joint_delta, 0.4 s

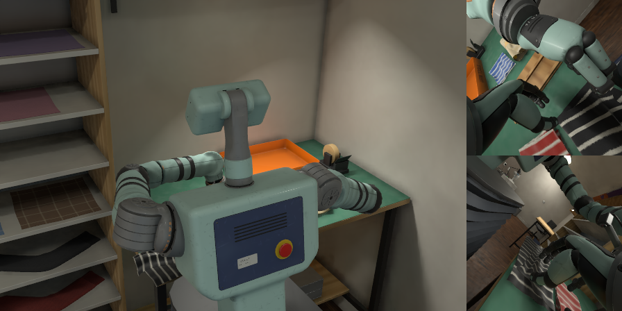R joints 19 63 -28 123 126 -57 -49, 348 -142 68, 1 44 -90, 1 90 44, 30, tips 13 18 104, 17 61 106, 3 61 105. L joints 94 8 -79 70 108 -80 12, 438 -148 66, 1 37 -93, 1 93 37, 30, tips 13 -18 104, 18 -61 105, 3 -60 106. Torso joints 196. Base. Camera -853 535 1013, 78 -44 -44, -48 -88 2

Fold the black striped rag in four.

R506511508512509500514501t500499500i500500499m500500500 L511504507505514488507501t500500500i500500501m500500500 B500500500
